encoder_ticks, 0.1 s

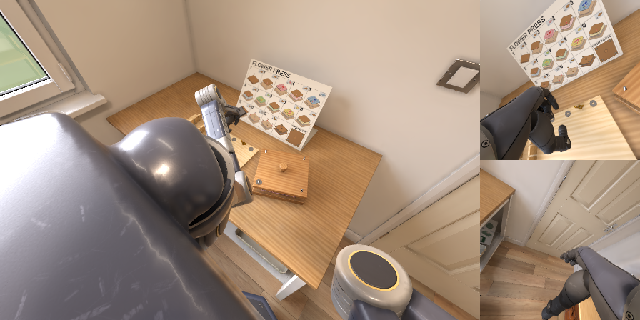R joints -46 68 81 127 -41 -98 -67, 421 -256 1054, 0 0 -100, 100 0 0, 96, tips 15 -12 123, 21 106 124, 4 106 125, -13 107 122, -28 104 102. L joints 43 39 29 77 6 -84 -40, 391 630 940, -1 -1 -100, -87 -50 1, 21, tips 17 -22 106, 17 -72 107, 6 -44 74, -10 -40 66, -22 -39 59. Torso joints 650. Base. Head 58 50. Camera 74 67 1507, 34 54 -77, 85 -53 0
1520,2820,2967,3489,1585,933,1286,96,15,-12,123,21,106,124,4,106,125,-13,107,122,-28,104,102,2539,2490,2382,2921,2111,1097,1588,21,17,-22,106,17,-72,107,6,-44,74,-10,-40,66,-22,-39,59,650,0,0,2048,2706,2617

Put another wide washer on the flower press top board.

1520,2820,2967,3489,1585,933,1286,96,15,-12,123,21,106,124,4,106,125,-13,107,122,-28,104,102,2558,2551,2404,2775,2018,1243,1678,21,17,-22,106,17,-72,107,6,-44,73,-10,-40,66,-22,-39,60,650,0,0,2048,2706,2617
